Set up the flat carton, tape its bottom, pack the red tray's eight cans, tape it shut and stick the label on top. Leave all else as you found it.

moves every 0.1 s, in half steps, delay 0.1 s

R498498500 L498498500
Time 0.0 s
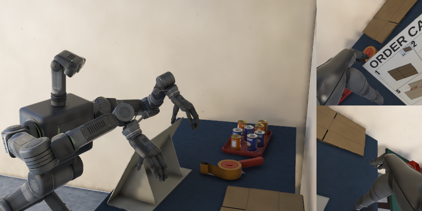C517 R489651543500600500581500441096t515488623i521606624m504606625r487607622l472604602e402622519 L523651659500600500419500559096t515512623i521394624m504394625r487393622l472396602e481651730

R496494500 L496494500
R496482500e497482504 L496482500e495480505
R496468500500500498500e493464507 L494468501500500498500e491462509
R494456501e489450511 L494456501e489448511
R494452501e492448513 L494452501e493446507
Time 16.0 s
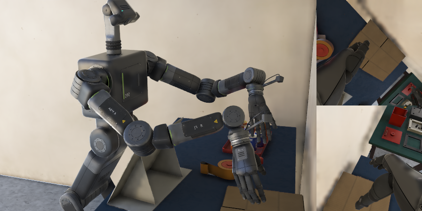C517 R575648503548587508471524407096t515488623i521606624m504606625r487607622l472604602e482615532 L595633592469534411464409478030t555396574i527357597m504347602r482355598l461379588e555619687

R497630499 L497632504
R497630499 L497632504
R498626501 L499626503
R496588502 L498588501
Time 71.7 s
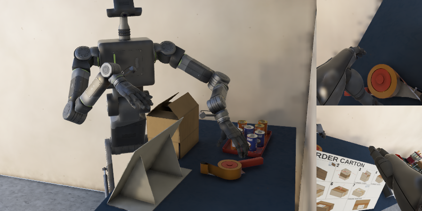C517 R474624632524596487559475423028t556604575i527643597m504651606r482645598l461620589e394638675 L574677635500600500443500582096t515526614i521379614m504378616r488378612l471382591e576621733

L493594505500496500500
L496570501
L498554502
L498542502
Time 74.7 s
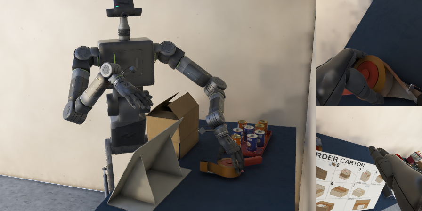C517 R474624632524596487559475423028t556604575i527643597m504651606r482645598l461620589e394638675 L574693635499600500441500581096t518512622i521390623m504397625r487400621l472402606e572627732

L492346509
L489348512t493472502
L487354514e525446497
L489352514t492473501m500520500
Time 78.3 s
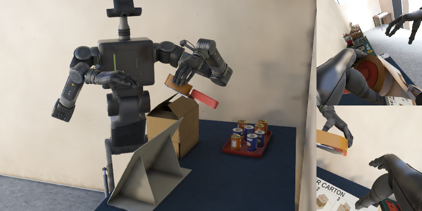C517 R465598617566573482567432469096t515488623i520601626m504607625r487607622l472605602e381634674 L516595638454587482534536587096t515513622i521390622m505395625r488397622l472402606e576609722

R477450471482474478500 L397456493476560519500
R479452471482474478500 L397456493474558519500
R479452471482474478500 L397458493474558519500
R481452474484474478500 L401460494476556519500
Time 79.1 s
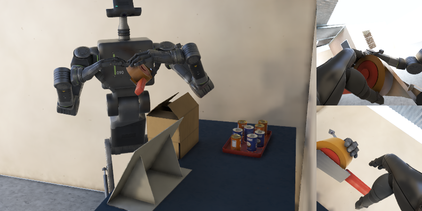C517 R460581606588547495548412507096t515488623i520601626m504607625r487607622l472605602e392623664 L477580635427569504567569528096t517513622i521392623m505396625r488398622l472402606e547614693

R600544498e523498499 L497494504
R592544500500500500500e523500499
R571538500 L502496502500500502500
R551526500
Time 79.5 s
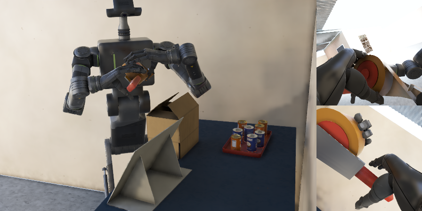C517 R478588605589546496546412509096t515488623i520601626m504607625r487607622l472605602e398623664 L475579635427568506567571523096t517513622i521391623m505396625r488398622l472402606e545613691

R536516501
R520508502
hold
hold
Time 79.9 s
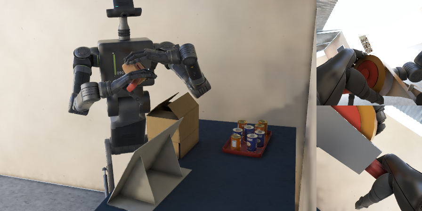C517 R486593604589546496546412509096t515488623i520601626m504607625r487607622l472605602e403624664 L475579635426567506566571523096t517513622i521391623m505396625r488398622l472402606e545614691

hold
R500498502
hold
L501498504t493476502r502507501
hold
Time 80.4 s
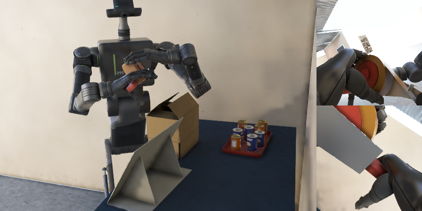C517 R487593604589546496546412509096t515488623i520601626m504607625r487607622l472605602e404624664 L475579635426567506567571523096t516513622i521391623m505396625r488398622l472402606e545614691

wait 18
Lt495476502i499531506r501507501
hold
hold
hold
hold
hold
hold
hold
hold
Li499529506
hold
hold
hold
hold
hold
hold
hold
hold
hold
hold
hold
hold
hold
hold
hold
hold
Rt505503501i501506498l500499501
Rt531522502i502513495m500508499r500503499
Rt555552490i504528485m500521495r499512495l498503498
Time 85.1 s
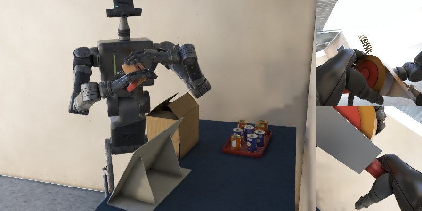C517 R487593604589546496546412509096t516489623i521602625m504607625r487607622l472605602e404624664 L475579635426567506566571523096t516513622i522391623m505396625r489398622l472402606e545614691

Rt552578470i505532479m500536485r497524488l494509494
Rt516586454i504528477m500531484r496527484l490515487
Rt485567460i502516485m500520487r496523483l491515486
Rt473547473m500511490r498514488l494509490
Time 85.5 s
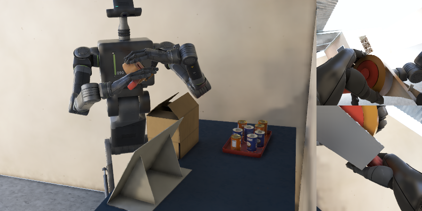C517 R487594604589546495546412510066t581558601i526636606m504642612r484631610l466613596e404624665 L475577636426566505566572523096t518513623i522390623m505395625r489398622l472402606e545614691

Rt477537480i501492507m500504496l498504495
Rt482526491i499457523m500476516r500492507l499501499
Rt473518501i497413509m500420517r503445523l502479513 Lt493470502i500526507m500517501r499505501
Rt462509508i497406467m501395477r506403498l511436510
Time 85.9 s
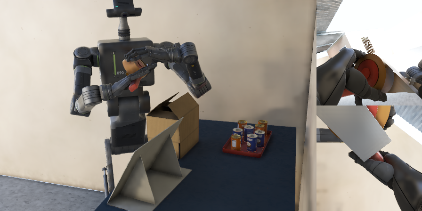C517 R487594604590541490543411515059t586566591i524633607m504645610r483642601l462619590e405626666 L476576636424565505564573524096t525511623i520388622m504395625r488398622l472402606e545614692

Rt453500508i499441446m501424441r507412454l516421477
Ri499481459r510454443l511447452 L496512501499502494500
Rt477504498l507484458 Lt500472502m499517500r501505501
R496502501t488504497i499500492m500501493l502500484 Lt506471502i497524506
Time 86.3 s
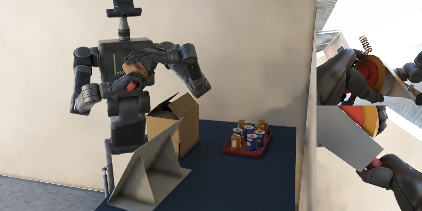C517 R487592604590544496544411511000t544561605i521542573m505540572r491538573l476537573e404624665 L475579636426567506567571522096t516510623i522390622m505395625r487398622l472402606e545614691

Rt492505495i499500493m500502495r499500495l501501492 Lt510471502r500506501
Ri500500493m501502494r499500495l501501492 L500498502t505486503i498512504m499509501r500503501
Rt497505494i500500492r499501494l501503488 Lt498500500i500501500m500501500r500501500
Rt498504496i500501492m501502494r500501493l501504488 Lt498500500i501500500m500500501r500499500l500499500
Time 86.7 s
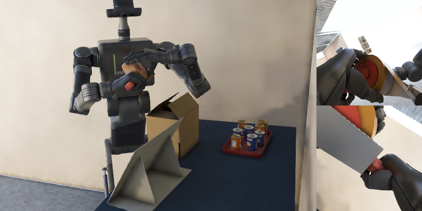C517 R487593605589545498545411509000t535563602i520541569m505539567r490536565l477535563e404623664 L475579636426567506567571520096t516511623i522389622m505394625r488396622l472402606e544614691

Rt499504496i501501491m501503494r500501493l501505488 Lt500499500i500500499m500499500r500499500l500498499
Ri501501491m501503493r500502492 Lt502500500i500499499m500499499r500498500l500498499
Rt499503498i501502490r500502492l501506489 Lt502501500i500498498m500498498r500498500l500497499
Rt499503500i501502490m500504493r500502491l501506488 Lt502507497i499493495m499493495r500493497l500490494
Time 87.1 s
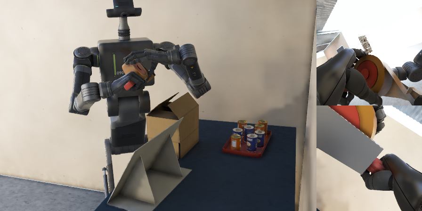C517 R487593604589545497545411508000t537565598i520540568m505539566r490536563l477535561e404624664 L475579635426567506567571522096t513514622i523388621m505392625r488394621l472402606e545614691

Rt498503499i501503490r500503491 Lt503512494i499489493m499488493r500488493l500487491
Rt498504499i501503489r500503490l502505487 Lt503512492i499493495m499492495r500492495
Rt498505498r500504490 Lt500504497i499499499m500497499r500495497l500493495
Ri501504489m501504493 Lt499498500i499503502m500501501
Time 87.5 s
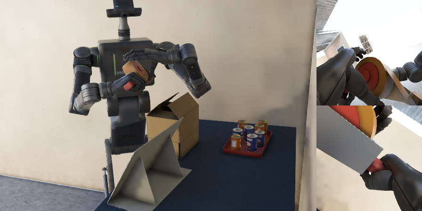C517 R487593604589545496545411509000t538564599i520540567m505539566r490535563l477535560e404624665 L475579636426567505567571523096t516526616i522378614m504382618r488384616l472389597e545614691

Rt497506498r500505489 Li500504503
Rt497506499i501504489l502505487 Lt500498501i500503502
hold
Rt497506499m501505493r499505489
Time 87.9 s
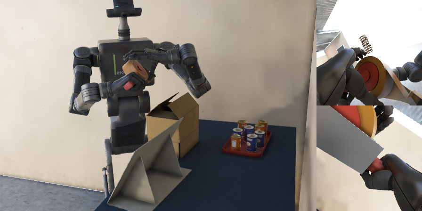C517 R487593604589545495545411510000t539564601i520540567m505539566r491536562l478535560e404624665 L475579636426567505567571523096t515524617i521382617m504383619r488382615l472386595e545614691

Rl502505486
Ri501504489
Rt496507496
Ri501504488m500506492r500505488l502505485
Rt495508495
hold
Rl502505485
Rt496508495
Rm500507492
hold
Rl501505484
Rr499505488
Rm501507492
Rt495508496l501505485
hold
Ri501504488
Rt496508495l500505485
hold
hold
Ri501503487
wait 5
Rr500505488
Rm500506491
hold
Rt495508496
hold
hold
Rt496509495
hold
hold
hold
L518480500
R497494504502502502500 L556448497
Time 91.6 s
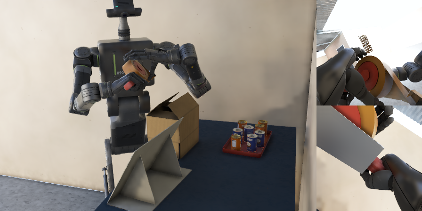C517 R487593604589545495545411510000t538565601i520540566m505539565r490536562l477534559e404624665 L475579636426567505567571523096t515524617i521383617m504383619r488382615l472386595e545614691

R482484500500508508500 L584440501501494496500
R460468494498518520500i500504487 L589464506504486493500
R433448488494532531500 L581500513507476487500e563490542
R411432484490542539500 L576526518508468483500
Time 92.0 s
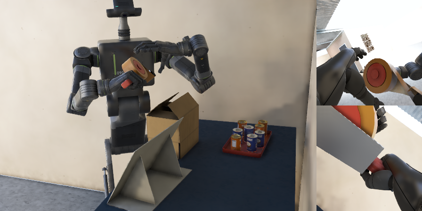C517 R483591603586550490550414508000t538565601i520540566m505539565r490536562l477534559e400624664 L489571635428569503567569526096t515524617i521383617m504383619r488382615l472386595e551607692

R399424483489546545500 L574542519508462481500
R400424481489548545500t496509494m501507492 L569548520508462481500
R400424479489550545500 L572550519508462481500
R404428478489548545500 L572550517508462481500
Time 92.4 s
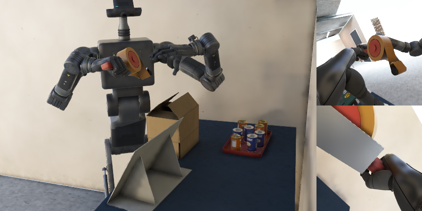C517 R465579598562568461573432497000t538565601i520540566m505540565r490536562l477534559e380612661 L504578638437577491566559546096t515524617i521383617m504383619r488382615l472386595e565609705

R412430480491548545500i501503487 L556548514508462481500
R420430480491548543500 L531548508508462481500
R438434483490546541500 L487546502508464483500
R456438487490544541500r499505487 L442544492508466483500
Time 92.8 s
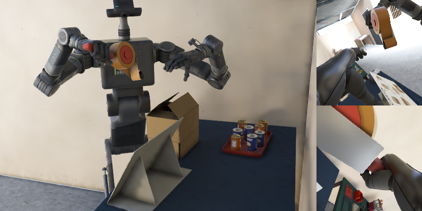C517 R445566593522577440586456475000t538565601i520540566m506540565r490536562l477534559e371594659 L516589639452585480558548566096t515524617i521383617m504383619r488382615l472386595e574610718

R471440490490544539500 L404544482508466483500
R481442492492542537500 L382540478506468483500
R486442491492542537500 L370540475506468483500
R486442491490542539500 L368540475506466483500
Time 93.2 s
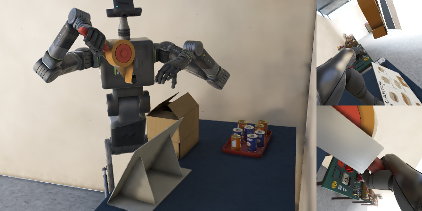C517 R437554589482572433584476452000t538565601i520540566m506540565r490535562l477534559e375578657 L501599636467591476546538580096t515524617i521383617m504383619r488382615l472386595e571610713

R486444491488540536500 L370540475505466485500
R486446491490540537500r500505488 L372540478505466485500
R486446491490540537500t495509496 L372540476506466483500
R486444491490542537500 L372542476506466483500
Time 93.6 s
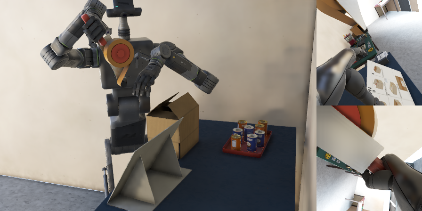C517 R432543587445556438572493431000t538565601i520540566m506540565r490535562l477534559e385564656 L476607631483595475530530591096t515524617i521383617m504383619r488382615l472386595e552610694

R489456494490532529500i501504487 L400532481505474487500
R494474499495518513500 L444516493
R500492502500504502500 L488502500500496498500
hold
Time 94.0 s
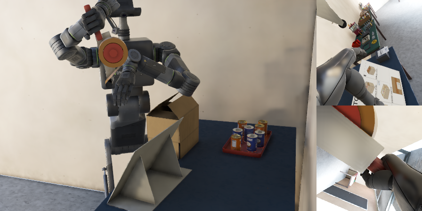C517 R428535585423539450555501417000t538565602i520540566m506540565r490535562l477534559e394555658 L457614626496597476516524596096t515524617i521383617m504383619r488382615l472386595e530609683

R507496506t496509494
hold
hold
R501496504
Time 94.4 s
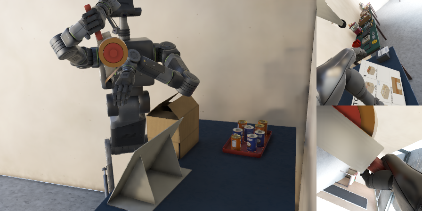C517 R429535585423539449555501417000t538565601i520540566m506540565r490535562l477534559e395555658 L457614626496597476516524596096t515524617i521383617m504383619r488382615l472386595e530609683

R505496505501500494500 L502498502
hold
Rm500506491 L504498503
hold
hold
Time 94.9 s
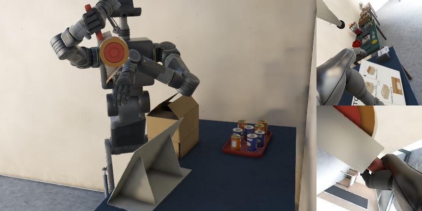C517 R429535585423540450555500417000t538565601i520540566m505540565r490535562l477534559e395555658 L457614626496597476516524596096t515524617i521383617m504383619r488382615l472386595e531609683

hold
Lt514490504i501497498m500498500
Lt546463503i502490494m500489498r499495498l499499499
Lt561432488i503485490m500478493r498488494l496498498
Rm500507492 Lt544411467i504483487m500472487r496478487l493497497
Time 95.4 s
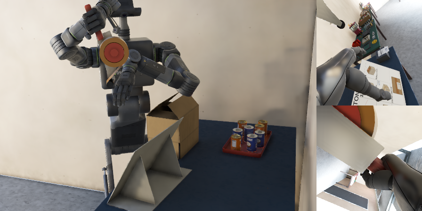C517 R429535585423540450555500417000t538565601i520540566m505540565r490535562l477534559e395555658 L457614626496597476516524596096t549502621i523376613m504375618r487379614l471385595e531609683

Lt500410455m500477486r496481487l491495495
Lt477438467i502491491r497487489l492493492
Lt476471485i501494494
Lt488492498m500499499l498498497
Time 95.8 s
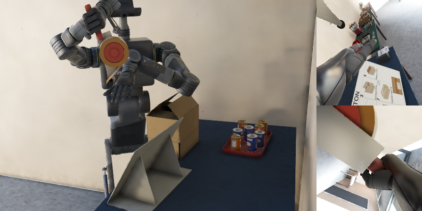C517 R429535585423540450555501417000t538565601i520540566m505540565r490535562l477534559e395555658 L457614626496597476516524596032t565401574i526360600m504347603r483357599l461378587e531609683

Lt494498500i500498498l500499499
Li500499499 B497500504
B492499513
Rm501507492 Ll499499499 B485498523
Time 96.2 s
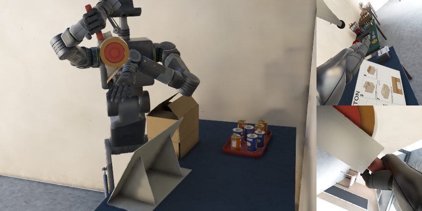C517 R430535585424540449556501417000t538565601i520540566m505540565r490535562l477534559e395555658 L458614627496597476515524596030t556396574i526357597m504347602r483356598l460377585e531609684

B479497533
B473496542
Ll500499499 B467494551
B462493559
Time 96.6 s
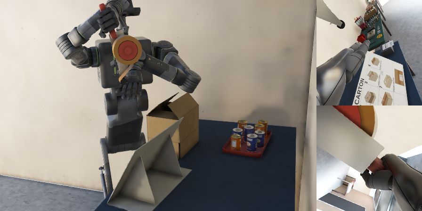C517 R444535593430540441564501423000t538565601i520540566m506540565r490535562l477534559e400555661 L467614637499597476505524597030t556396574i527357597m504347602r483356598l460376584e533609699

B459493566
B456492571
Rr499506489 B452491576
B450490579
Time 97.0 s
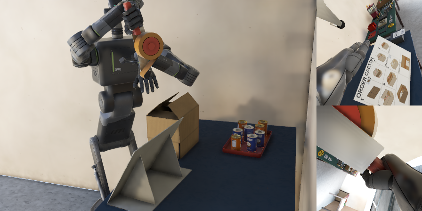C517 R468535611442540429578501438000t538565601i520540566m506540565r490535562l477534559e411555669 L482614659503597476486524596030t556396574i527357597m504347602r483356598l460376584e534609731

B449490582
B447490584
B448490582
B448490582
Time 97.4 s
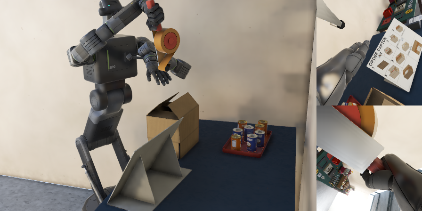C517 R491535640461540417591501458000t538565601i520540566m506540565r490536562l477534559e422555681 L493614689509597478463524590030t556396574i527357597m504347602r483356598l460376584e527609771

B451490578
B453491574
B456492569
B460493564
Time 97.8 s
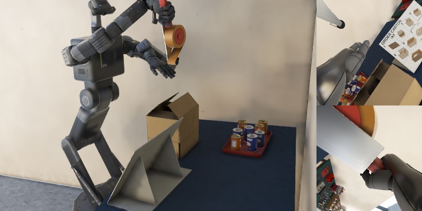C517 R506535670481540410598501480000t538565601i520540566m506540565r490536562l477534559e430555696 L496614719514597480444524579030t556396574i527357597m504347602r483356598l460376584e511609807

B464494558
B469495549
B474496541
B481497530
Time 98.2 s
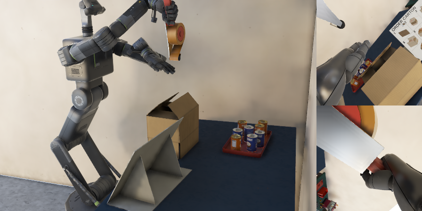C517 R512535694496540408600501496000t538565601i520540566m506540565r490536562l477534559e433555707 L495614740517597483432524569030t556396574i527357597m504347602r483356598l460376584e494609831

B487498521
B493499510
B506499489
Rr500506488 B514497476
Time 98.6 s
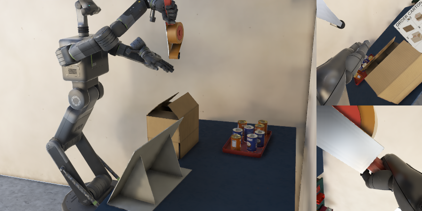C517 R513535701501540408600500501000t538565601i520540566m506540565r490536562l477534559e434555712 L493614747518597484428524566030t556396574i527357597m504347602r483356598l460376584e486609839

B513497480
hold
hold
hold
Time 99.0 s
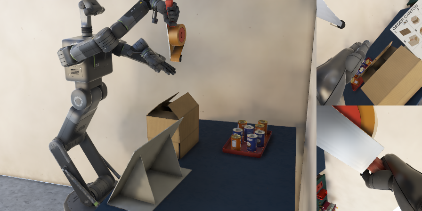C517 R514536691496540409600501496000t538565601i520540566m506540565r491536562l477534559e433555707 L496615738516597484431523569030t556397574i527357597m504347602r483356598l460376584e491609832

hold
hold
Rm500506491
hold
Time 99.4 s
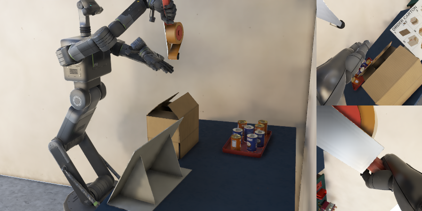C517 R511534694497540408600500497000t538565601i520540566m506540565r491536562l477534559e432555707 L493614740517597483432525569030t556397574i527357597m504347602r483356598l460376584e491609832

hold
hold
hold
R495494504
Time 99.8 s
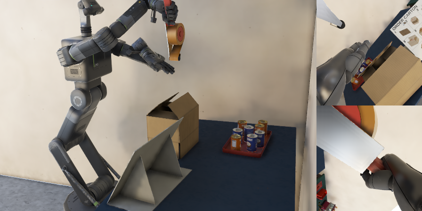C517 R512535693497540408600501496000t538565601i520540566m505540565r491536562l477534559e432555707 L494614739517597483431524569030t556397574i527357597m504347602r483356598l460376584e491609832

L499498503
R501498502
hold
Rm500507492
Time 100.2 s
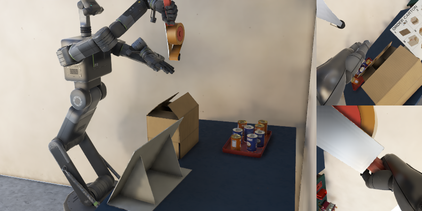C517 R512535693497540408600501496000t538565601i520540566m505540565r491536562l477534559e432555707 L494614739517597483431524569030t556397574i527357597m504347602r483356598l460376584e491609832

Rr499505488
hold
R494508507 L496512506
R491546519505500498500 L493556514
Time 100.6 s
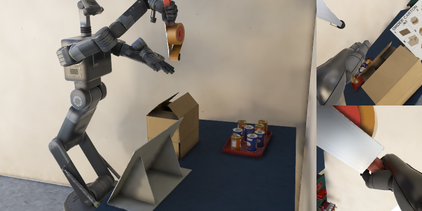C517 R512535693497540408600500496000t538565601i520540566m505540565r490535562l477534559e432555707 L494614740517597483431524569030t556397574i527357597m504347602r483356598l460376584e491609832

R489578533 L497592512501498502500
R497576547504502500500 L512592488504498505500
R508554558501502502500m501507492 L533570457508500508500
R524530568 L550546430511500510500
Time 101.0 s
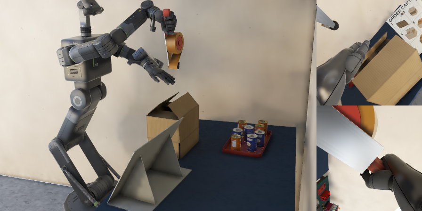C517 R511548699496541409600500496000t538565601i520540566m505540565r490535562l477534559e433563704 L495630739515598485430521569030t556397574i527357597m504347602r483356598l460376584e488617836

R534520577497500503500 L552538429512500512500
R540520590495500502500 L528540455514500516500e488480448
R541526593493500503500 L501546488516500517500
R536526587495500502500 L481542511516500517500
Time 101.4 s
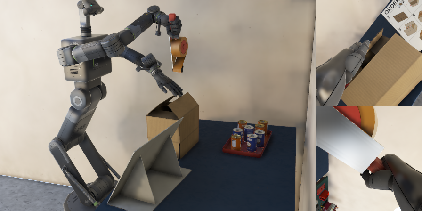C517 R518554714495537407600502496000t538565601i520540566m506540565r490535562l477534559e440564714 L503640728505600495429507570030t556397574i527357597m504347602r483356598l460376584e485614825

R531524574496500502500 L478534514513500514500
R523522557496500502500e520500550 L490534507503500503500
R522524545e514494542 L505538498492500492500i500502502
R519522538499500503500i502504488e506488534 L512540492487500486500i500502503m500500499
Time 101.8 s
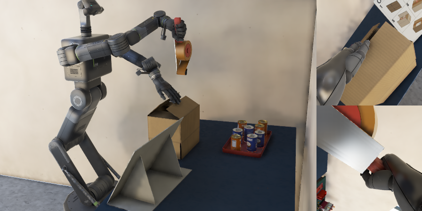C517 R524559728494532405600504495000t538565601i520540566m506540565r490535562l477534559e446565727 L500647730500600500429500570031t556397574i527355595m504346602r483356598l460376584e484616824

R517524538499500503500e507486536 L512540492485500485500
R516530541498498501500e509490535 L507542497483498481500
R516536541498498501500e510496537 L500548500483498481500m500501501
R515538539496500502500e509502540 L496550502482500479500
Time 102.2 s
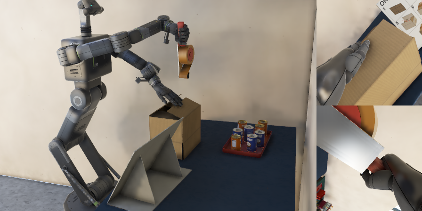C517 R528566736494529404600506495000t538565601i521540566m506540565r490535562l477534559e448562734 L503654728512599488430517569032t556396574i527354594m504346601r483356598l460376584e483622828

R515548535497500503500i501504487e513516540 L495550502484500483500t503501500
R511576526497500503500e512538523 L496548502488500488500m500501502
R507606516e511562506 L497544499495500493500t502501501i499504505
R503624507498500501500 L499542498498500496500t501501502i499505506l500501501
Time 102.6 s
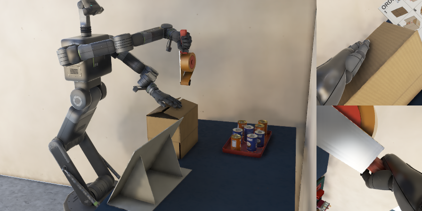C517 R531578742493525403600508495000t538565601i521540566m506540565r490535562l477534559e450566741 L503661727523594476432533566031t557396573i527354593m504346601r483355597l460375583e479630833

R500614504498500501500i500504487 L498538501501500497500t500501502l500501500
R499568503r500506489 L496528502t498501503i499506506m500502503
R496522502 Lt500501503i499506506m500503503l500501501
Rt495509496 Lt500501503m500503504
